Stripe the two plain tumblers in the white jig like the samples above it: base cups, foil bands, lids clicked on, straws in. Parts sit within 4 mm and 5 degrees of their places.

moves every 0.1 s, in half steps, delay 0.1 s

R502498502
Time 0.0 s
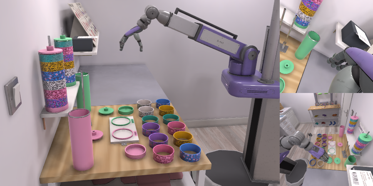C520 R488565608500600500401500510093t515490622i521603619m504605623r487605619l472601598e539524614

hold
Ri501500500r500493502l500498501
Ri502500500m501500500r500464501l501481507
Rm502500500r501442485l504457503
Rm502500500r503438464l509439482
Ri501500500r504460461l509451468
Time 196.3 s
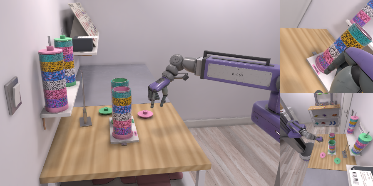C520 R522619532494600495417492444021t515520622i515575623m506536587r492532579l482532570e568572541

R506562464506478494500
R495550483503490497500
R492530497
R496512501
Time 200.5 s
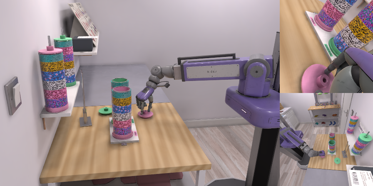C520 R509645575500600500427500431020t515520622i515574623m506536587r492532579l482532570e549591587

Rt500511500i501494499
Rt500502500i500499500
Rt501508497i502490498m500499497r500499496l500500498
Rt502515494i503482496m500498496l501499496
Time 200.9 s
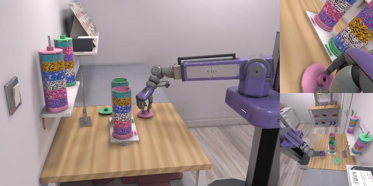C520 R509645575500600500427500431010t515527622i515567623m506536587r492532579l482532570e549591587

Rt502518493i503480494m500498496r500499496
Rt502518494i503481495m500498496r500499496l502500496
Rm500498496r500499496l502500496
Rm500499496r500499496
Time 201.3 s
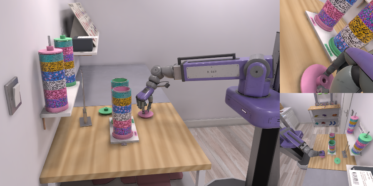C520 R509645575500600500427500431004t515530621i516562622m506535583r492531575l483531566e549591587

Rt502520493i502479494m500499496r500499496l501499496
Rm500499496r500499496l500499496
Rt503521492m500499496r500499496
R500488500i503481494m500499496r500499496l500500498
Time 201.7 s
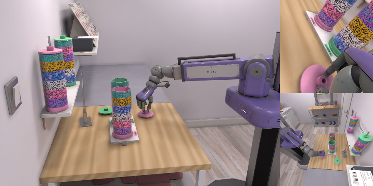C520 R509645575500600500427500431003t515529621i516561622m506533577r492529570l484531560e549591587

R500466500i503482494m501499496r500499496l500501498
R503438499500504500500
R505410498500508500500t502521492m500500497r500500496
R501392496500514500500
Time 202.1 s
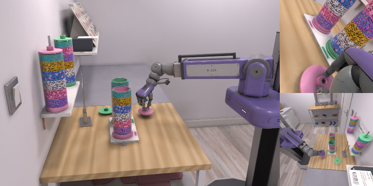C520 R509639575500600500427500432003t516529621i516561622m507532573r492528566l483531557e549586587

R493386495500518500500
R486382493500522500500
R482382485500524500500t502520493i503483495m500501499
R482384472499528502500
